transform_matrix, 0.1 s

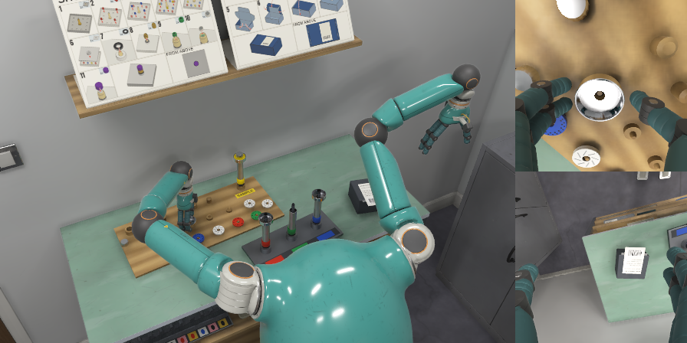R 341 -490 405, 0 0 -100, 0 100 0, 126, tips 0 -75 146, 12 74 147, -12 74 147. L 581 301 40, 0 0 -100, 92 -40 0, 59, tips 0 39 146, 12 -38 147, -12 -38 147. Base. Camera -671 374 1376, 72 -19 -67, -26 -96 -1
right matrix: -1.000 0.001 0.003 0.341 0.001 1.000 -0.002 -0.490 -0.003 -0.002 -1.000 0.405; gripper: 0.126; thumb: 0.000 -0.075 0.146; index: 0.012 0.074 0.147; middle: -0.012 0.074 0.147
left matrix: 0.397 0.918 -0.004 0.581 0.918 -0.397 -0.005 0.301 -0.006 -0.002 -1.000 0.040; gripper: 0.059; thumb: 0.000 0.039 0.146; index: 0.012 -0.038 0.147; middle: -0.012 -0.038 0.147
base: 0.000 0.000 0.000

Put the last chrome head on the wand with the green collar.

left matrix: 0.397 0.918 -0.003 0.581 0.918 -0.397 -0.004 0.301 -0.005 -0.001 -1.000 0.040; gripper: 0.053; thumb: 0.000 0.034 0.146; index: 0.012 -0.033 0.147; middle: -0.012 -0.033 0.147
